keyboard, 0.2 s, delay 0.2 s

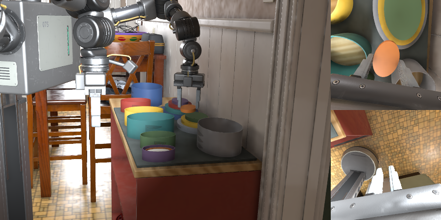R -161 245 897, 0 100 0, 16 0 -99, 15. L 96 324 1439, 0 100 1, 98 0 -22, 57. Base. Camera 451, 1 23 97, 100 -2 0

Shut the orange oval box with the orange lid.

L> a17 f1 s42 e11 x11
